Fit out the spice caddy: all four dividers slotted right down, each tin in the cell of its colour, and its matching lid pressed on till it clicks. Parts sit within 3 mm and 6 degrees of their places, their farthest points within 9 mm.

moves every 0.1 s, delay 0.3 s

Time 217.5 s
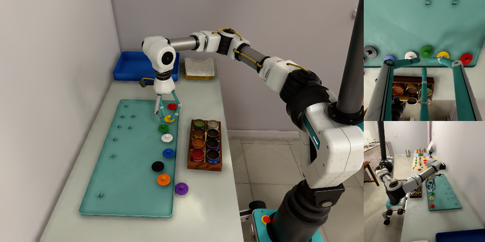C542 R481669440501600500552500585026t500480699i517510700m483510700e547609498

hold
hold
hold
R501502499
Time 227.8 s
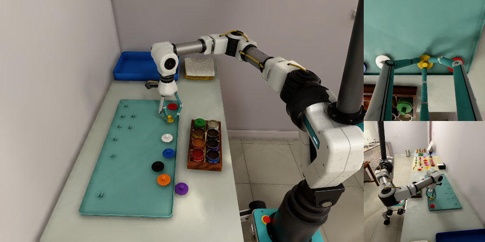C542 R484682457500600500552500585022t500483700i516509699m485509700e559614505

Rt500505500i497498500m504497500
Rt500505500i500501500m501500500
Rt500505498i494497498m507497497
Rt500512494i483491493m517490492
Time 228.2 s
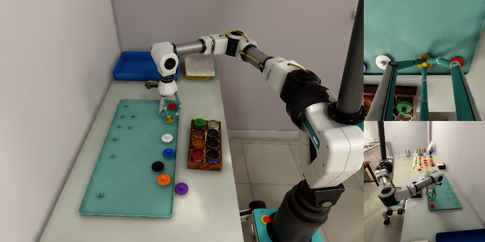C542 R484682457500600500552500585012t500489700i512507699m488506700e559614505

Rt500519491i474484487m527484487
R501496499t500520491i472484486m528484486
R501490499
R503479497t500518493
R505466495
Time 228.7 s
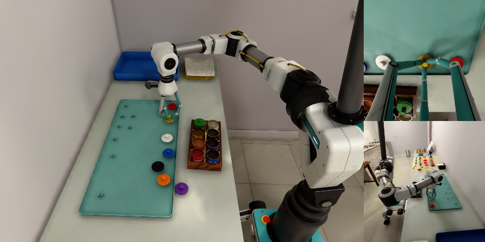C542 R484682457500600500552500585009t500492698i511506699m490506699e559614505

R512455488501500500500
R521449479
R532454469
R540464460501500499500
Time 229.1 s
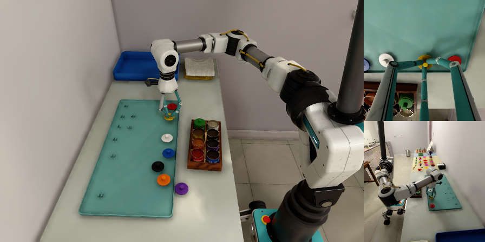C542 R484679457500600500552500585008t500492698i511506699m490505699e559613505

R546477455
R549487451501500498500e495494497
R550495451e494494496
R550499451501500499500i472486487m528485486
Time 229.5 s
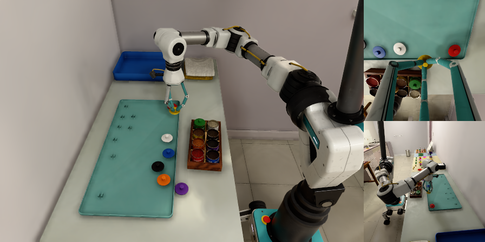C542 R491664451500600501552500585008t500492698i511506699m490505699e559609505

R544504457501500499500
R534509467
R522510478
R512509489
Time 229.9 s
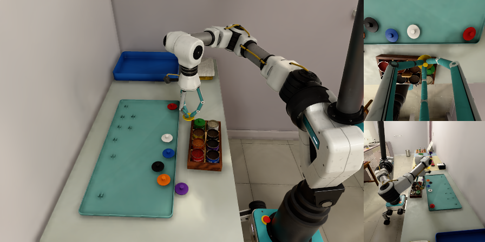C542 R506660436501600502552498585008t500492698i511506699m490505699e556606503

R506506495
hold
hold
hold
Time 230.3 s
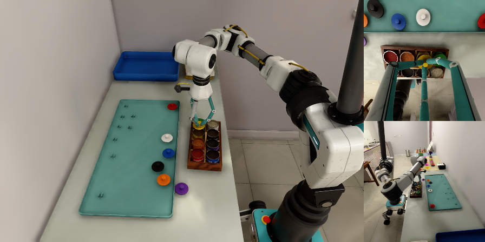C542 R517663426501600503552497585008t500493698i511506699m490506699e554607502

hold
R500504498501500500500t500517493i471486486m529486486
R500509497502500500500
R500515497
R500517497
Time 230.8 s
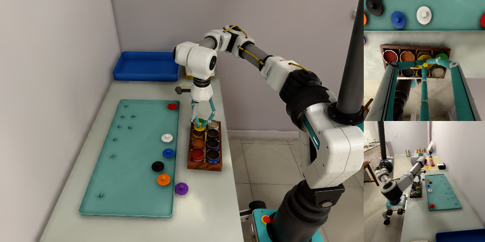C542 R517664425502600503552497585008t500493698i511506699m490506699e554607502

R501517498
R502516499
R501514499
R501512499
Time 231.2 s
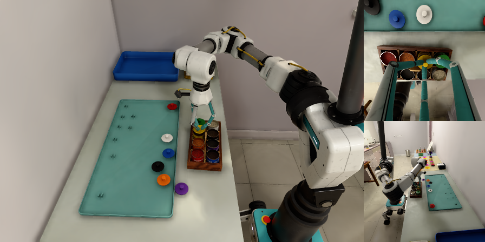C542 R517668425502600504552496585008t500493698i511507699m490506699e552608501

R501512499
Rt500519493i474484488m526484488
hold
R501511500
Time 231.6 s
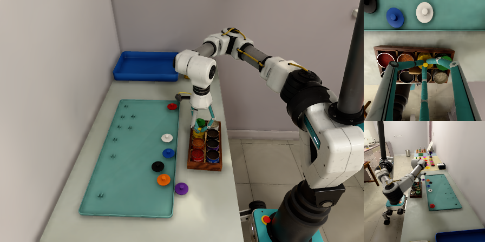C542 R517672425501600504552496585008t500493698i511507698m491506698e552610501

hold
hold
R501503500t500509497i486492495m514492495
R501496500t500501500i500500501m500500501
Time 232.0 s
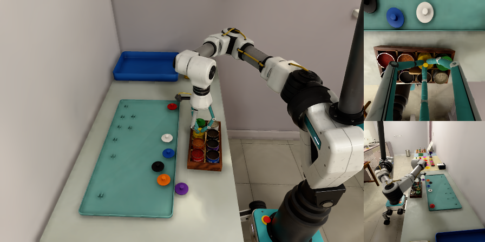C542 R517672425501600504552496585008t500493698i511507698m491506698e552610501

R501494499t500499500i501501500m499501500
Rt500499500i501501500m499501500
Rt500498499i501501499m499501499
Rt500498500i502501500m499501500
Rt500490500i506503500m494503500
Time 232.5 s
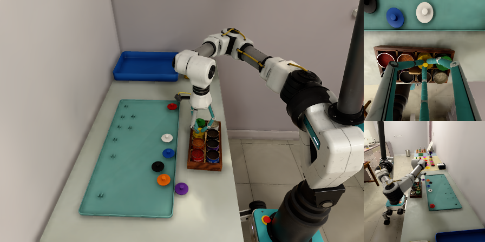C542 R517671425502600504552495585011t500491698i512508699m489507699e552610501

Rt500490502i506503501m494503501
Ri504502501
R501498499t500496501
R500494498
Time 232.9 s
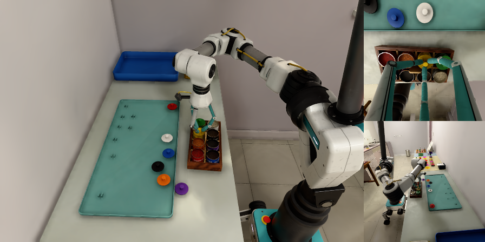C542 R517671425502600504552496585018t500487698i515509699m487508699e552610501

R497488497500498500500m499500500e499493498
R488482491500491500500
R478480485499483500500
R470483479499475500500
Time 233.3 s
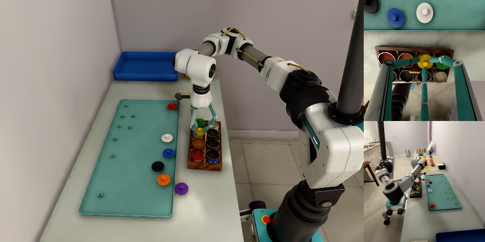C542 R517670425502600504552496585030t500478699i519511700m482511699e552609501

R464488476498469500500
R462492474498466500500
R461496474498465500500
R461501474498465500500
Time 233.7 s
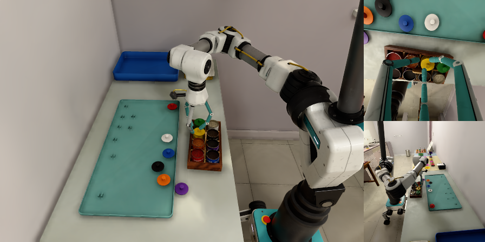C542 R511665421501600504539496592031t500478699i519511700m481511699e547606498

R462507474498466501500
R464516476498469501500e477507478
R469524478499473501500
R477529485499482501500
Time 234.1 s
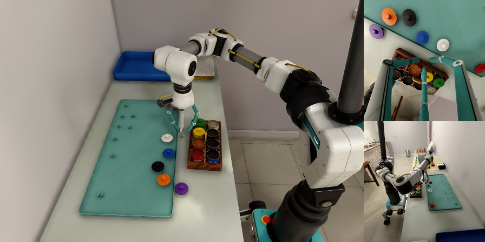C542 R499663413501600502502498600031t500478699i519511700m481511699e537606489

R487529490
R494521495
R499514497
hold
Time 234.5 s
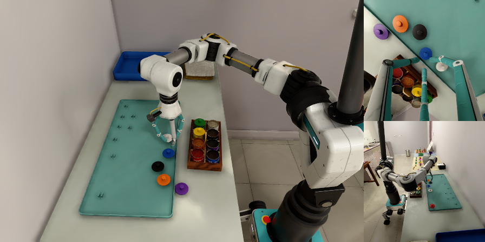C542 R488670406501600501471500596031t500478699i519511700m481511699e530609483

R501502499
hold
hold
hold
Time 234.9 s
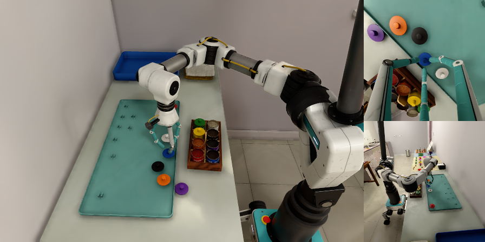C542 R486676405500600500469500595031t500478699i519511700m481511699e529612482

R501503499t500502500i497498500m502499500
R501506499t500508498i489493497m511494497
R501511499t500502499i497498499m503499499
R501513499t500499501i502501501m498501501
R501512499
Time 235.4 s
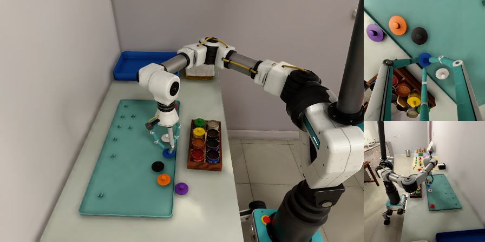C542 R486677405500600500469500595028t500479699i517510699m482510699e529612482

R500510499i503502501
hold
hold
R501500499
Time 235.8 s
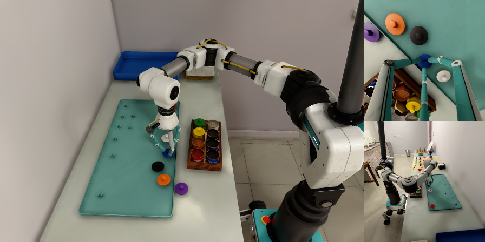C542 R486681405500600500469500595026t500480700i517510700m483510700e529614482

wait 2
Rt500506500i495497500m505497500
hold
Rt500506500m505497500
Rt500506500i495497500m505497500
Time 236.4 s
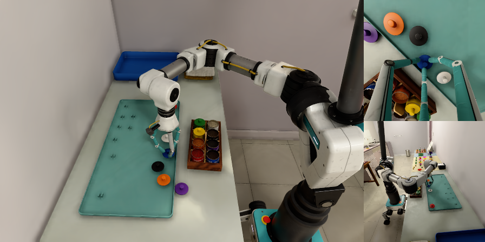C542 R486682405500600500469500595027t500480700i517510700m483510700e529615482

Rt500506500m505497500
Rt500506500i495497500m505497500
Rt500505498i493496497m507496497
Rt500513494i483490492m517490492
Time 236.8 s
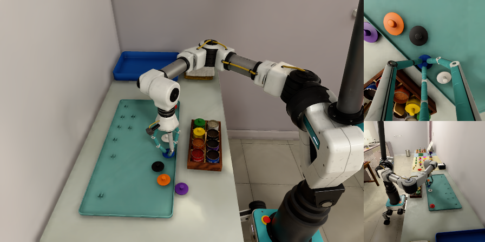C542 R486682405500600500469500595014t500488700i512507700m488507700e529615482

Rt500520490i473485486m527485486
Rt500522490i472484485m529484485
R501496499t500520492
R501491499
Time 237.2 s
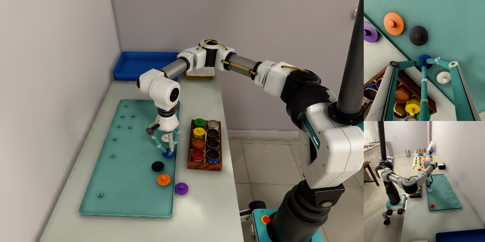C542 R486682405500600500469500595010t500490700i511506700m490505700e529615482

R503480499m528485486
R506467498i472485486
R515456495501500500500
R527450493e502477500
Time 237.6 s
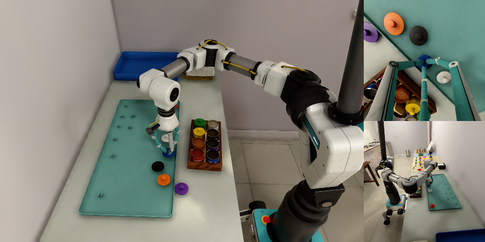C542 R486681405500600500469500595008t500492698i510506699m490505700e529614482

R540454489502500500500e504477503
R552463487e505480503
R560476485
R565487484501500500500
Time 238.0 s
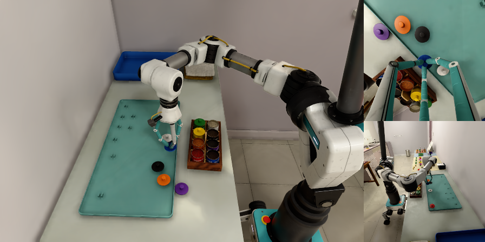C542 R490670404500600500469500595008t500492698i510506699m490505700e529609482

R566495484502500500500
R565500484m529486485
R557504486e497497496
R544509489
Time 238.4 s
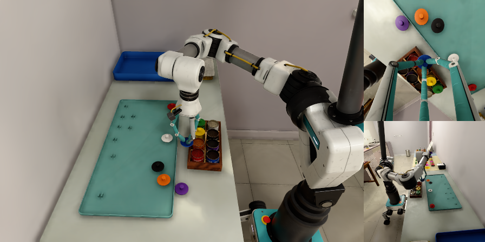C542 R507661400499600501469498595008t500492698i510506699m490505700e530604483

R529510493
R516509496
R507506498
hold
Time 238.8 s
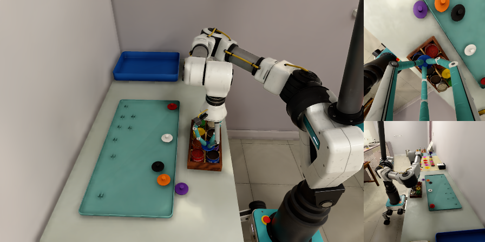C542 R526661396498600503469496595008t500492698i510506699m490506699e529602481

hold
hold
Rt500518493i471486486
hold
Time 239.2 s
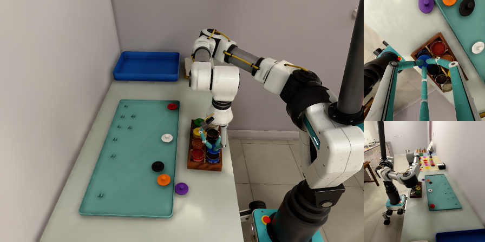C542 R530664395499600503469497595008t500492698i510506699m490506699e528603480

R501500498
R501504498
R501509498
R501515498501499500500
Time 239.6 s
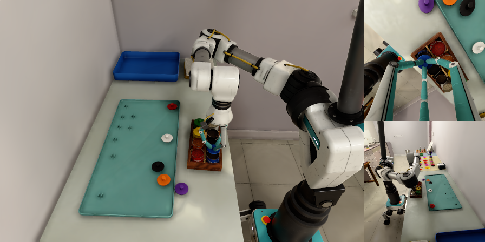C542 R530664395499600503469497595008t500492698i510506699m490506699e528603480

R501518498
R501518498
R501516499500500501500m530487485
R501514499
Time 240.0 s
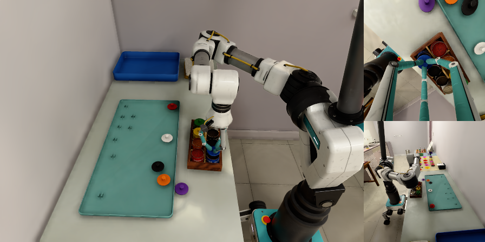C542 R530668395499600503468497595008t500492698i510506699m490506699e528604480

R501512499
R500512500
R500511500t500520492i473484487m527484487
hold
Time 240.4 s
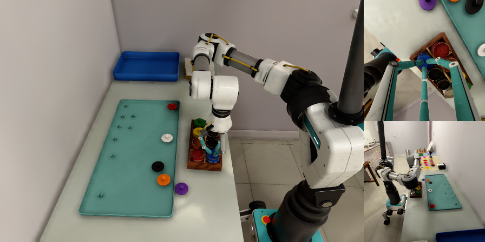C542 R530672395498600503468496595008t500492698i510506699m490506699e527607480

hold
R500503500t500510497i486491495m514492495
R500496500t500500501i500500501m500500501
R500494500t500499500i501500500m499501500
Rt500499500i501501500m499501500
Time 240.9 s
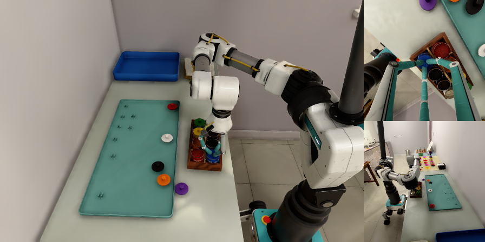C542 R530672394498600503468496595008t500493698i510507698m490506698e528607480

Rt500498499i501501499m499501499
Rt500498499i502501499m498501499
Rt500490500i506504500m494504500
Rt500490501i506503501m494503501
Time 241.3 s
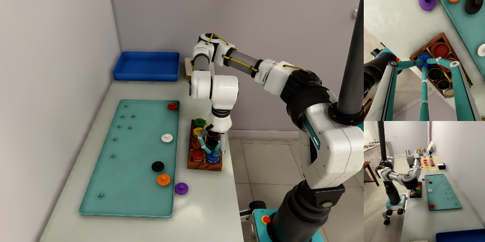C542 R529671395498600503468496595013t500490698i512508699m488508699e527607480

hold
R501498499t500497501
R500493499e503495503
R498487497500501500500
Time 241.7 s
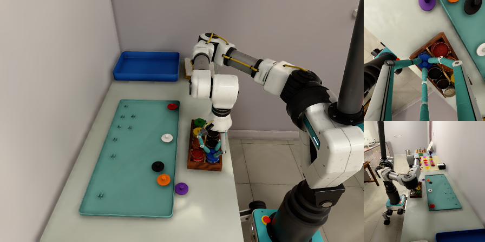C542 R529670395498600503468496595026t500482698i517511699m483510699e527607480

R490481489500507500500
R481479479500514500500
R472483469499523500500
R465488463499530500500
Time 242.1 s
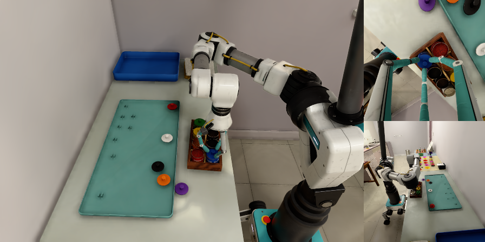C542 R529669395498600503468496595030t500479699i518511699m482511699e527605480

R462494461498534500500
R460497460498536500500
R460501460498537501500e483496468
R461506461499536501500e484496469
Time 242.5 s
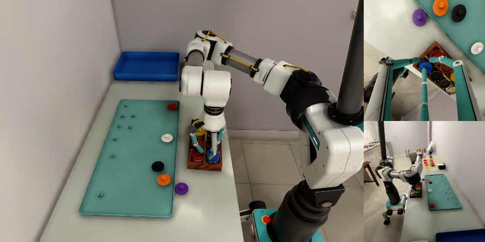C542 R522663387499600503489497599030t500479699i518511699m482511699e522602472

R464516463499533501500e485503470
R469526467499528501500
R478532477499519501500
R487532486
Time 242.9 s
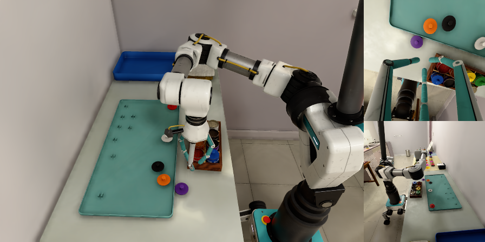C542 R509664374501600501529498596030t500479699i518511699m482511699e516600461

R494524493
R498515497
hold
R501502499
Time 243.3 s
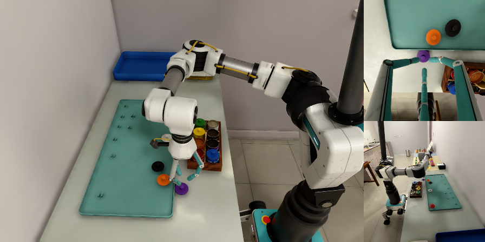C542 R500673366501600501552499586030t500479699i518511699m482511699e512603453

hold
hold
hold
R501503499t500502499i497498499m502499499
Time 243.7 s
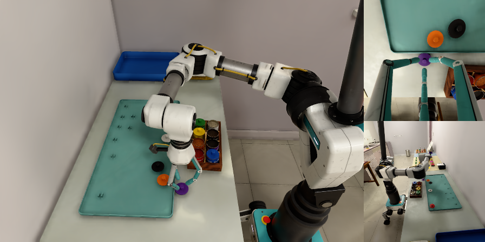C542 R499677365500600500552500585030t500479699i518511699m482511699e512606453

R501507499t500509497i489493496m511494496
R501512499t500502499i497498499m503498499
R501514498t500508498i489494497m511493497
R501513498t500496502i506504503m494503503
R501511498t500496502
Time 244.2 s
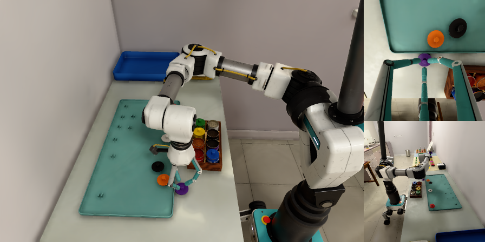C542 R500678365500600500552500585017t500484697i512507697m488507697e512606453

hold
hold
Ri501500500
hold
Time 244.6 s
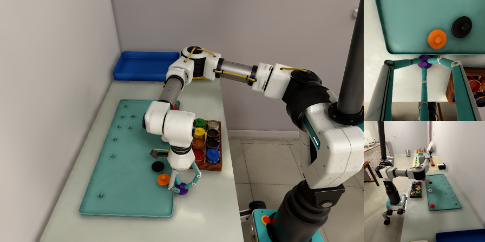C542 R500682365500600500552500585024t500481699i516509699m484509699e511609452

hold
Rt500505500i495497500m505498500
hold
Rt500505500m505497500
Rt500505500i495497500m504497500
Rt500505500i495497500m504497500
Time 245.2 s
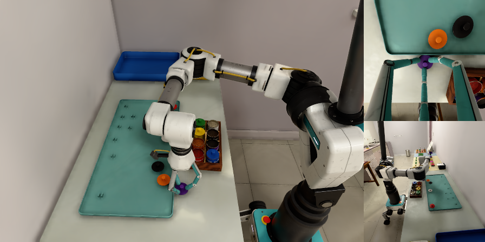C542 R500683365500600500552500585025t500481699i516509700m484509700e511609452

Rt500505500i495497500m501500500
Rt500501500i497499499m502499499
Rt500508497i487493495m513493495
Rt500516493i478487489m523487489
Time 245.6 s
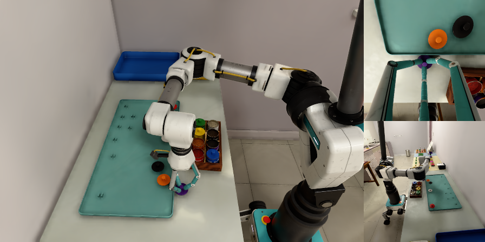C542 R500683365500600500552500585012t500488699i511506700m488506700e511609452

Rt500518492i475486488m526486488
R501497500i475486488
R501492500i475486488
R502481501
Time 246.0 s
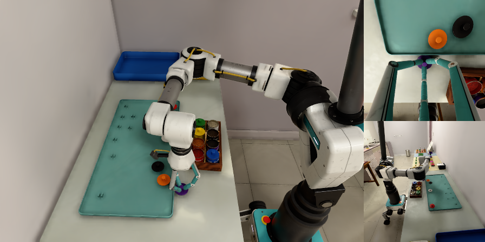C542 R500683365500600500552500585009t500490699i510505700m489506699e511609452

R504468504
R509457510
R515451520
R523453531501500499500
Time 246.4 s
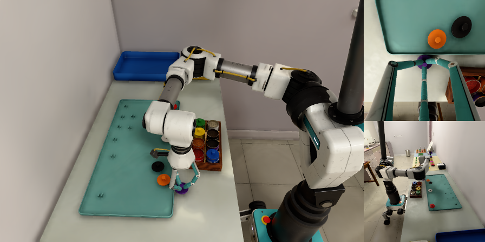C542 R500682365500600500552500585008t500491698i509505700m489506699e511608453

R530461541e523481540
R535472547
R538483552501500499500t500517493i473486486m527485487
R539491553502500499500
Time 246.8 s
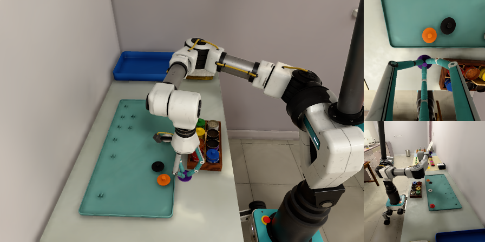C542 R503667370500600500552500585008t500491698i509505700m489506699e514602458

R540496554t500518493i472485486m529485486
R539499553
R538502552
R534505545501500499500i472485486
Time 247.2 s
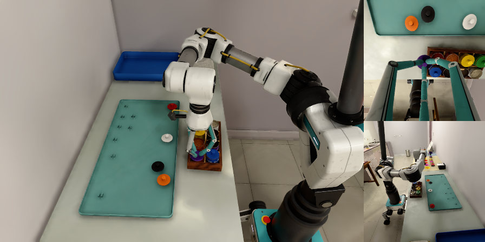C542 R513660384500600500552499585008t500491698i509505699m489506699e524598473

R526509534e537509534
R517510521
R509509510501500499500
R504505503501500499500
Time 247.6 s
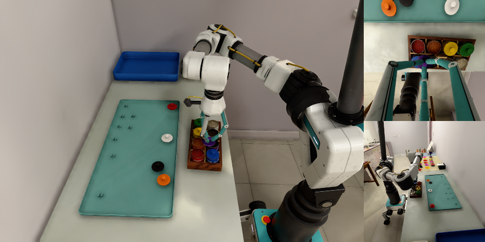C542 R525660402501600501552498585008t500491698i509505699m490506699e537601489

hold
hold
R501500499
hold
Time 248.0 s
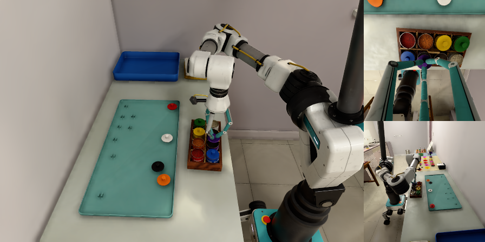C542 R530664409502600502552497585008t500491698i509505699m490506699e543603494

hold
R501504499
R501509499500500499500
R501515499
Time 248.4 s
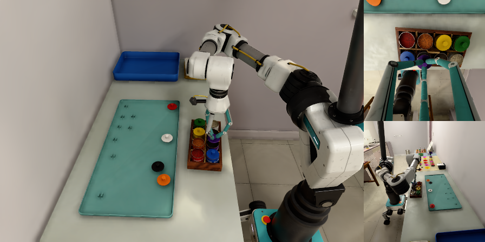C542 R530664410502600503552497585008t500491698i509505699m490506699e543603494

R500517499
R501518498
R501516498
R501514499
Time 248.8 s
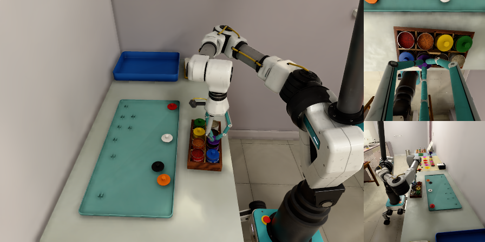C542 R530667410503600503552496585008t500491698i509505699m490506699e543604494

R501513499
hold
Rt500519492i473484487m528484487
hold
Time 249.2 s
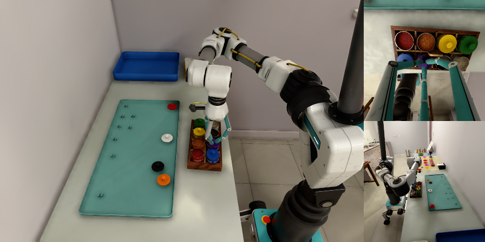C542 R530672409503600503552496585008t500491698i509505699m490506699e542607494

hold
hold
R501502499t500510497i486492495m514492495
R501495499t500501500i500500501m500500501
R501494499t500499500i501500500m499500500
